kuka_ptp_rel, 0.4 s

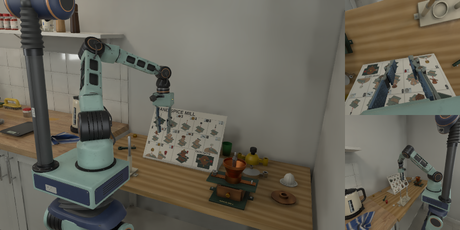R joints -46 46 -73 103 42 68 135, 486 -57 211, -6 -7 -100, -9 99 -7, 38. Torso joints 440. Base. Camera -745 -656 706, 87 39 -29, 42 -91 3

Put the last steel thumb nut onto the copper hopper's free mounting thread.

PTP_REL {A1 -2.69, A2 2.03, A3 8.65, A4 -11.77, A5 -2.52, A6 4.06, A7 -13.90}
GRIP(41.7)
